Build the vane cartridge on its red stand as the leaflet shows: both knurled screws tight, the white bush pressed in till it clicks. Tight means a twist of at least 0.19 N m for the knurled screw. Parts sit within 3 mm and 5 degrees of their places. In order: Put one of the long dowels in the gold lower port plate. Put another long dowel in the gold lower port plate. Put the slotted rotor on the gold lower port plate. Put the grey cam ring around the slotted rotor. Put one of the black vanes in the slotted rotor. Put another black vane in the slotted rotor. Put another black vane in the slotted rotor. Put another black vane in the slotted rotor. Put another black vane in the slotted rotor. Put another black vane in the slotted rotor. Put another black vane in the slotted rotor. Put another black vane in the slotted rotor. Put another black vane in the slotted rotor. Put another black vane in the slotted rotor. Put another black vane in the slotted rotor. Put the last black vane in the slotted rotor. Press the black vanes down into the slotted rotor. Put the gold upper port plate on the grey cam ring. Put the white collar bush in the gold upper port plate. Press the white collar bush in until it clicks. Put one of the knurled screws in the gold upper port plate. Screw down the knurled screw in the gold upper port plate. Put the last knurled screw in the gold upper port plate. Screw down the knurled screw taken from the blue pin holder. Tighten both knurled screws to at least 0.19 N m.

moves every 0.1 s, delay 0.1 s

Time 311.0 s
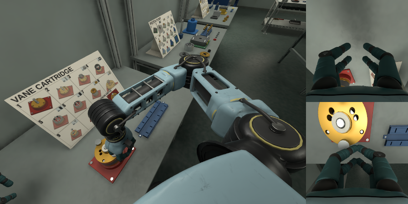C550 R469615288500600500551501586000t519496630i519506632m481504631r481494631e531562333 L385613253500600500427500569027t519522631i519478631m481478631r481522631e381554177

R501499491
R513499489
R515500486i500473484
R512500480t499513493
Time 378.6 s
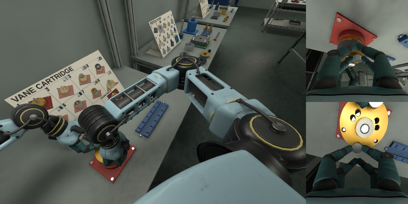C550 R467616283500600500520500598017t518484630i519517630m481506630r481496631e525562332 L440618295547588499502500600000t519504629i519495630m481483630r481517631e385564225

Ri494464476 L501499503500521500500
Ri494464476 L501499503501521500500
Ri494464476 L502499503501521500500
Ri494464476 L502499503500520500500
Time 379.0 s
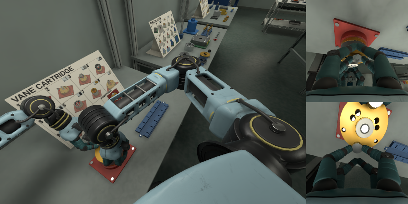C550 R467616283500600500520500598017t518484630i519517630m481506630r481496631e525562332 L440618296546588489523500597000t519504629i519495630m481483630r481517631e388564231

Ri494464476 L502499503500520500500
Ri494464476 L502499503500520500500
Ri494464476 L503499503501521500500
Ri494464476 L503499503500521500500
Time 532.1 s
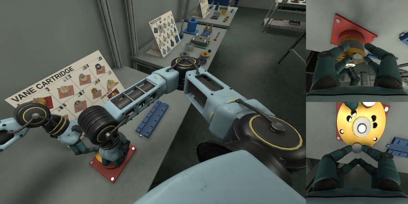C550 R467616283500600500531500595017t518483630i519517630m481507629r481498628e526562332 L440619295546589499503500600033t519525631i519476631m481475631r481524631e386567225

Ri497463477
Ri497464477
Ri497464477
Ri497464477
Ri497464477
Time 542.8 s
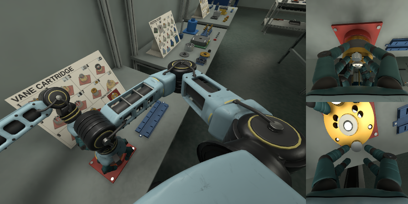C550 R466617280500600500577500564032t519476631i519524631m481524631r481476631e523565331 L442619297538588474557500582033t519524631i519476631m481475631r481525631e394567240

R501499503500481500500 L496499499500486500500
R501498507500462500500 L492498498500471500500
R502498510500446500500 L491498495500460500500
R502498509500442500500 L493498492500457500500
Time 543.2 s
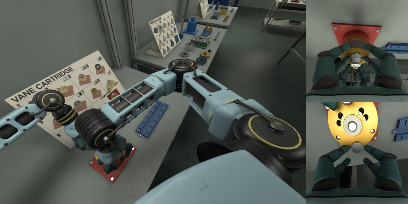C550 R466616281500600500558500581032t519476631i519524631m481524631r481476631e523564331 L441619297543589481540500592033t519525631i519476631m481475631r481525631e392567237

R502499509500441500500 L497499490500457500500
R502499508499444500500 L500499491500459499500
R501500506500460500500 L501499493500471499500
R501500504500478500500 L501499496500484499500
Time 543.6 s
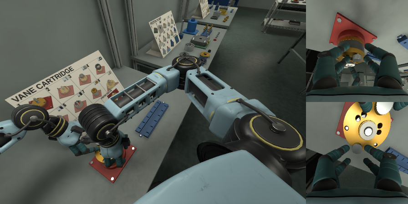C550 R467616285500600500495500600032t519476631i519524631m481524631r481476631e526562332 L440619295546589504492500600033t519525631i519476631m481476631r481525631e385567224

R501500501
L501500500
hold
hold
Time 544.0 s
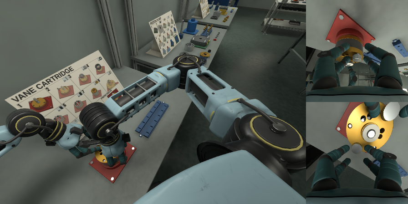C550 R467616286500600500483500599032t519476631i519524631m481524631r481476631e527561333 L440619294546588508483500599033t519525631i519476631m481476631r481525631e383567220

hold
Rt500505500i500495500m500495500r500505500 Lt500496500i500505500m500505500r500494500
hold
Rt500505500r500505500 Lt500496500i500505500m500505500r500494500
Rt500505500i500495500m500495500r500505500 Lt500496500i500505500m500505500r500494500
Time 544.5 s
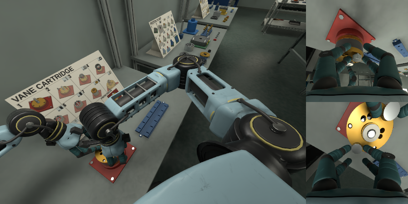C550 R467616285500600500484500599024t519480631i519521631m481520631r481479631e527561333 L440619294546588508483500599026t519521631i519479631m481479631r481521631e383567220

Rt500505500i500495500m500495500r500505500 Lt500496500i500505500m500505500r500497500
Rt500499500r500505500 Lt500496500i500505500m500501500r500499499
R501499500t500499500i500501500m500495500r500505500 Lt500496500i500505500
Rm500495500r500505500 Lt500496500i500505500r500499499
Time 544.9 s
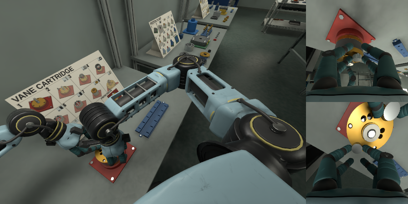C550 R467616286500600500484500599021t519481632i519519632m481516631r481485631e527561333 L440619295546588508484500599016t519517631i519485631m481481632r481520632e383567220

Rr500505500 Lt500496500i500505500
Rm500495500r500505500 Lt500496500i500505500r500499500
Rm500495500r500505500 Lt500496500i500505500
Rr500505500 Lt500496500i500505500
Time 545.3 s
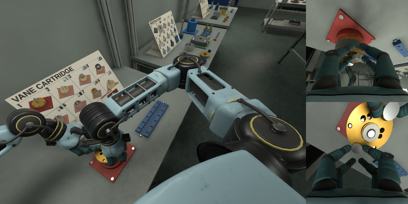C550 R467616286500600500484500599023t519480632i519520631m481510631r481490631e527561333 L440619294546588508484500599006t519512631i519490631m481481632r481520631e383567220

Rm500495500r500505500 Lt500496500i500505500
Rt500507498i500491497m500493497r500508497 Lt500496500
Rt500520492i500472487m500475485r500525485 Lt500496500
Rt500530484i500458473m500463469r500537469 Lt500497498i500506497m500508497r500492497
Rt500532480i500456467m500460463r500540462 Lt500487493i500522487m500524490r500476490
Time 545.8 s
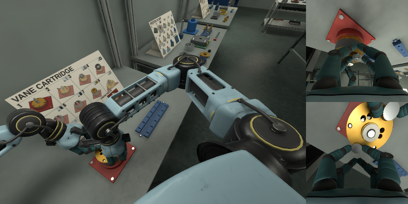C550 R467616286500600500484500599018t519483631i519517630m481506630r481495630e527561333 L440619294546588508484500599000t519507631i519494632m481481632r481520631e383567220

Rt500532481i500456467m500460464 Lt500477485i500536472m500539477r500461477
Rr500539463 Lt500471479i500541461m500545466r500454467
hold
Lt500473480i500540462
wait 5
R501499499500503501500 L499499500500503500500
R501499499500505501500 L499499500500505500500
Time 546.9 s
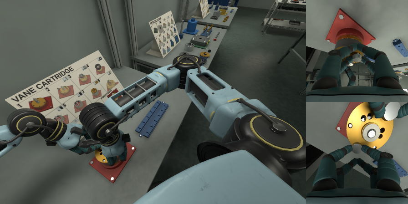C550 R467616286500600500483500599017t519483630i519517630m481505630r481496630e526561333 L440619295546588508484500599000t519505629i519496630m481484631r481517631e383567220

R501499499500507501500 L499499501500507500500
R501499499499508500500 L500499501500507500500
R501499498500508500500 L500499501500507500500
R501499498500508500500 L500499501500507500500
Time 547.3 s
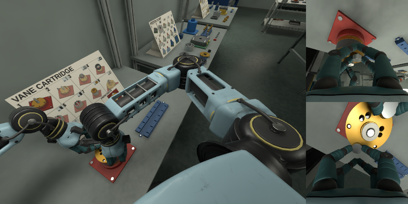C550 R467616285500600500491500600017t518483630i519517630m481505630r481496630e527561333 L440619295547588504491500600000t519505629i519496630m481484631r481517631e384567222

R501499499500507500500 L500499501500506500500r500456467
R501499499 L500499500500505500500
R501499499500504500500
R501499499500504500500 L500499500500503500500
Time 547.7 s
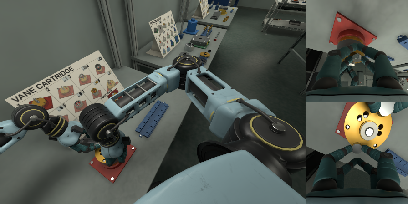C550 R467616285500600500497500600017t518484630i519517630m481505630r481496630e526562332 L440619295547588501497500600000t519505629i519496630m481483631r481517631e385567224

R501499499500504500500 L501499500501503500500
R501499499500504500500 L501499500501504500500
R501500499500500500500 L501499499500500500500
hold
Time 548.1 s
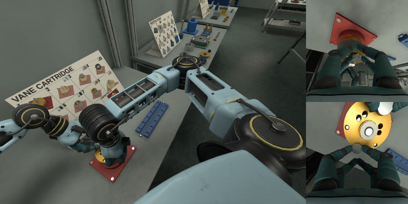C550 R467616285500600501500499600017t518484630i519517630m481505630r481496630e526562332 L440619295547588500500500600000t519505629i519496630m481483631r481517630e385568224

hold
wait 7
Rt501530482i499455466
hold
hold
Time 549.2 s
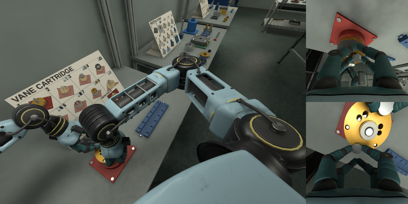C550 R467616285500600501498499600017t518484630i519517630m481505630r481496630e526562332 L440619295547588500499501600000t519505629i519496630m481483631r481517630e385567224

hold
L501499499500502500500
L502499500501504500500
L502499500501505500500
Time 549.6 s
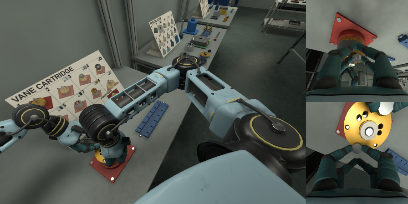C550 R467616285500600501498499600017t519484630i519517630m481505630r481496630e526562332 L440619295547588500499501600000t519505629i519496630m481483631r481517630e385567224

L502499500501506500500
L502499500500506500500
L502499500500507500500
L502499500500506500500
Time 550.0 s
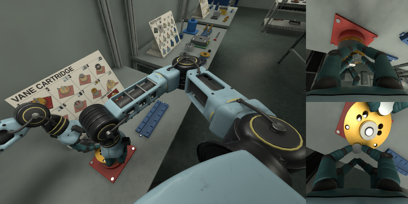C550 R467616285500600501498499600017t519484630i519517630m481505630r481496630e526562332 L440619295547588498504500600000t519505629i519496630m481483631r481517630e386568225

hold
L501499500500503500500
L501499500500503500500
Rt500530483i499455465
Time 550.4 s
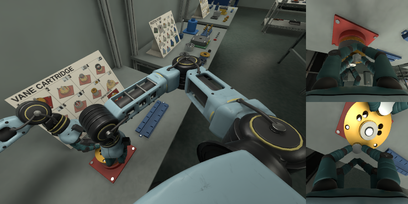C550 R467616285500600501498499600017t519484630i519517630m481505630r481496630e526562332 L440619296547588496509500600000t519505629i519496630m481483631r481516630e386568227

Ri499455465 L502499500501503500500
Ri499455465 L501499500501503500500
Ri499455465
Ri499455465 L501499499500503500500
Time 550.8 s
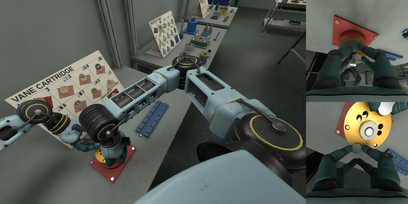C550 R467616285500600501498499600017t518484630i519517630m481505630r481496630e526562332 L440619296547588495512500599000t519505629i519496630m481483631r481516630e387568227

Ri499455465
Rt501530483i499455465 L501499500500503500500
Ri499455465 L501499500500503500500
Ri498455465 L501499500500504500500
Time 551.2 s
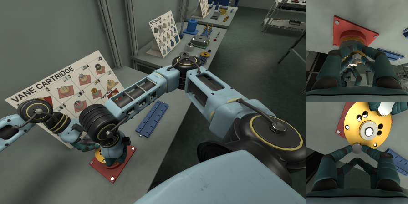C550 R467616285500600501498499600017t518484630i519517630m481505630r481496630e526562332 L440619296547588493514500599000t519505629i519496630m481483631r481516630e387568228

Ri498455465 L502499500500505500500
Ri498455465 L502499500500506500500
Ri498455465 L502499500501507500500
Ri498455465 L501499500501506500500r500457468
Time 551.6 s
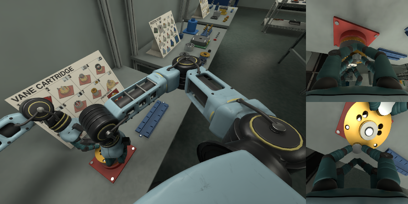C550 R467616285500600501498499600017t518484630i519517630m481505630r481496630e526562332 L440619296547588491518500598000t519505629i519496630m481483631r481516630e388568229

Ri498455465 L501499500
Ri498455465 L501499500500503501500
R501500499500500500500i498455465 L501499499500499500500
Ri498455465
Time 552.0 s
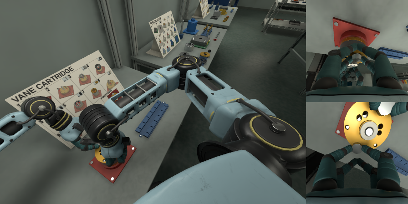C550 R467616285500600501498499600017t518484630i519517630m481505630r481496630e526562332 L440619296546588490522500597000t519505629i519496630m481483631r481516630e388568230

Ri498455465 Lm500545466
Ri498455465
Ri498455465
Ri498455464
Ri498455464
Ri498455464
Ri498455464
Ri498455464
Ri498455464
Ri498455464
Ri498455464
Ri498455464
R501499499500502500500i498455464 L501499499500502500500
R501498498499504500500i498455464 L501499499500503501500
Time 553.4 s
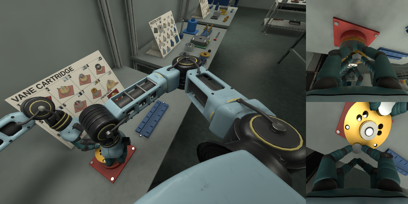C550 R467616285500600501498499600017t518484630i519517630m481505630r481496630e526562332 L440619296546588490521500598000t519505629i519496630m481483631r481516630e388568230

R501498498499506500500i498455464 L501499499500504501500
R501499498499507500500i498455464 L501499500500504500500
R501499498500507500500i498455464 L501499500500505500500
R501499498500506500500i498455464 L501499500501505500500
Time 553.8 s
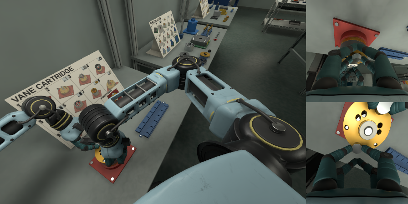C550 R467616284500600500503500600017t518484630i519517630m481505630r481496630e526562332 L440619296546588489523500597000t519505629i519496630m481483631r481516630e388567230

R501499498500505500500i498455464
R501499498500504501500i498455464 L501499499501503500500
R501499498500504501500i498455464
Rt501530484i498455464 L501499499500503500500
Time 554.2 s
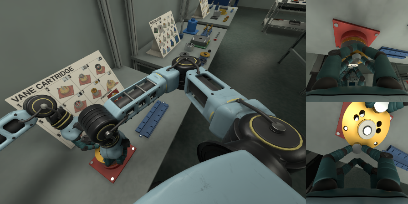C550 R467616284500600500508500600017t518484630i519517630m481505630r481496630e526562332 L440619296545588488527500596000t519505629i519496630m481483631r481516630e389568231

R502499498500503500500i497455464
R502499498500503500500i497455464
R501499498500503500500i497455464 L501499499500502500500
R501499498500503500500i497455464
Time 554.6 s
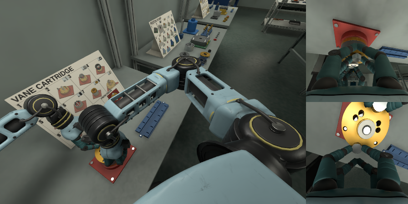C550 R467616284500600500511500599017t518483630i519517630m481505630r481496630e526562332 L440619296545588487528500596000t519505629i519496630m481483631r481516630e389567232

R501499498500503500500i497455464 L501499499500503500500
R502499498500503500500i497455464
R502499498499503500500i497455464
R502499498499503500500i497455464 L501499499501502500500
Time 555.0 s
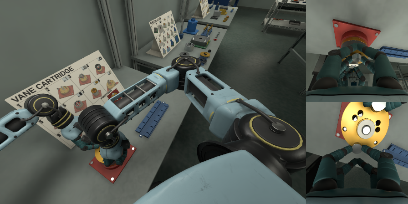C550 R467616284500600501513499599017t518483630i519517630m481505630r481496630e526562332 L440619296545588486530500595000t519505629i519496630m481483631r481516630e389567232

Ri497455464
Ri497455464
R501499499500500500500i497455464 L501499499500500500500
Ri497455464
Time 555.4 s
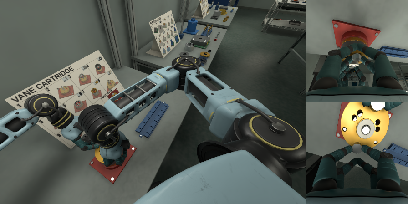C550 R467616284500600500514500599017t518483630i519517630m481505630r481496630e526562332 L440619296545588486530500595000t519505629i519496630m481483631r481516630e389567232

Ri497455464
Ri497455464
Ri497455464
Ri497455463
Ri496455463
Ri496455463
Ri496455464
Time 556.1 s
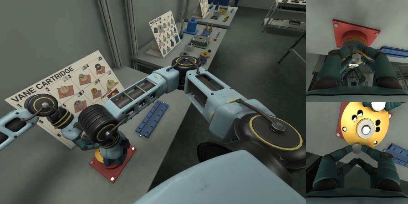C550 R467616284500600500513500599017t518483630i519517630m481505630r481496630e526562332 L440619297545588486530500596000t519505629i519496630m481483631r481516630e389568232

Ri496455463
Ri496455463
Ri496455463
Ri496455463
Ri496455463
Ri496455463
Ri496455463
Ri496455463
Ri496455463
Ri496455463
Ri496455463
Ri496455463
Ri496455463
Ri495455463
Ri495455463
Ri495455463
Ri495455463
Rt502530484i495455463
Ri495455463
Ri495455463
Ri495455463
Ri495455463
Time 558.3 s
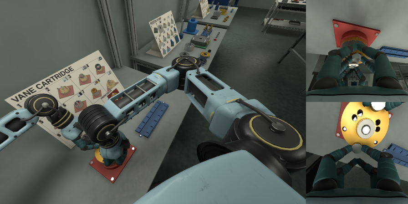C550 R467616284500600500513500599017t519483630i519517630m481505630r481496630e526562332 L440619297545588486530500596000t519505629i519496630m481483631r481516630e389568232

Ri495455463
Ri495455463
Ri495455463
Ri495455463
Ri495455463
Ri495455463
Ri495455463
Ri495455463
Ri495455463
Ri495455463
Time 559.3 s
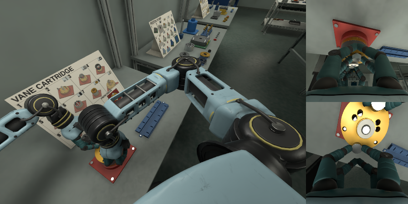C550 R467616284500600500513500599017t519483630i519517630m481505630r481496630e526562332 L440619297545588486530500595000t519505629i519496630m481483631r481516630e389568232

Ri495455463
Ri495455463
Ri495455463
Ri495455463
Ri495455463
Ri495455463
Ri495455463
Ri495455463
Ri495455463
Ri495455463
Ri495455463
Ri495455462
Ri495455462
Ri495455462
Ri495455463
Ri495455463
Ri495455463
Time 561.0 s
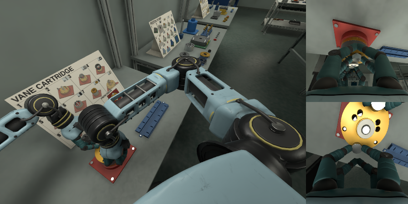C550 R467616284500600500514500599017t519483630i519516630m481505630r481496630e526562332 L440619297545588486530500595000t519505629i519496630m481483631r481516630e389568232

Ri495455463
Ri495455462
Ri495455462
Ri495455462
Ri495455462
Ri495455462
Ri495455462
Ri495455462
Ri495455462
Ri495455462
Ri495455462
Ri495455462
Ri495455462
Ri496455462
Ri496455462
Ri496455462
Rt500524488i498460472m500466473r500534472 Lt500474481
Rt500510497i498483493m500485492r500515492 Lt500481488i500532474m500537476r500465478
Rt500499500i500501500m500501500r500499500 Lt500500498i500507493m500517493r500485494
Rt500497500i500503500m500503500r500497500 Lt500515501i500485500m500497499r500504500
Rt500495500i500504500m500505500r500496500 Lt500517502i500481501m500494500r500507501
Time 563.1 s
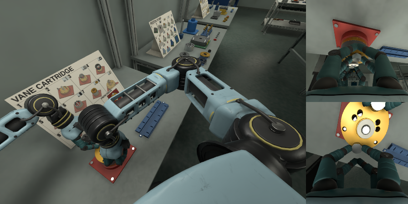C550 R467616284500600500514500599019t519482631i519518631m481506630r481495630e526562332 L440619297545588486530500595000t519506629i519496630m481483631r481516630e389568232

R501500499t500492500i500507500m500514500r500485500 Lm500494500r500508501
Rt500494500i500508500m500514500r500485500 Lm500495500
Rt500499500i500503500m500511500 Lm500498500r500502500
R501499500i500499500m500506500r500493500
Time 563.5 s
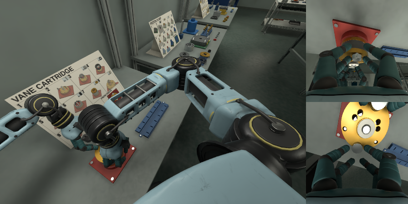C550 R467616284500600500514500599033t519475631i519524631m481517630r481484631e526562332 L440619297545588486530500595028t519523631i519479631m481477631r481523631e389568233

R501493500 Lm500501500r500499500
R502484500
R506474502
R511467507 L500498499
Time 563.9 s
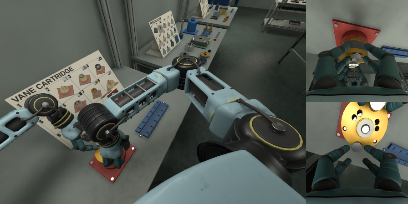C550 R467614284500600500514500599031t519476631i519524631m481522630r481477631e526561332 L440619297545588486530500595030t519523631i519478631m481476631r481524631e389568233

R521462514 L497492500
R531461521 L493485501
R538461525 L484476499
R539462527 L474470495
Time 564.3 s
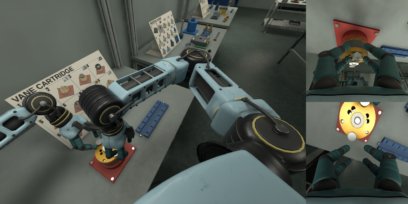C550 R471604287500600500514500599030t519477631i519523631m481522630r481477631e533556334 L440617297545588486530500595030t519523631i519478631m481477631r481523631e389567232

R536465524 L462467488
R530470520 L452466482
R523477515 L447466478
R517484511 L446467477
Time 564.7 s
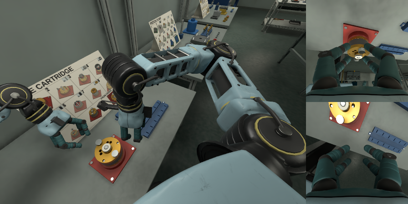C550 R485590296499600500514500599030t519477631i519523631m481522630r481477631e549551335 L428606294545588486530500595030t519523631i519478631m481477631r481523631e385562227

R511490507 L451470479
R506495503 L458474482
L467480486
L476485489
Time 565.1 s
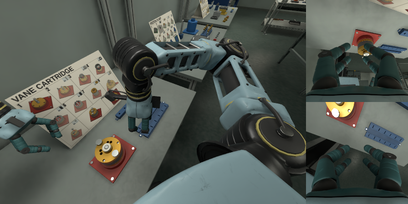C550 R489586300500600500514500599030t519477631i519523631m481522630r481477631e555550334 L412597288545588487530499595030t519523631i519478631m481477631r481523631e382558219

L486491493
hold
hold
hold
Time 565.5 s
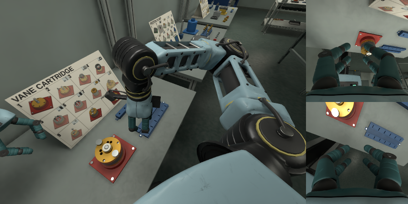C550 R489586300500600500514500599030t519477631i519523631m481522630r481477631e555550334 L404592285545588486530500595030t519523631i519478631m481477631r481523631e381556217

hold
hold
hold
hold
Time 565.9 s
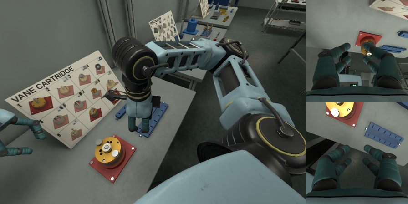C550 R489586300500600500514500599030t519477631i519523631m481522630r481477631e555550334 L404592285545588486530500595030t519523631i519478631m481477631r481523631e381556217

hold
hold
hold
hold
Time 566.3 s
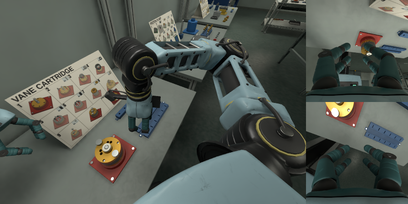C550 R489586300500600500514500599030t519477631i519523631m481522630r481477631e555550334 L404592285545588486530500595030t519523631i519478631m481477631r481523631e381556217

done
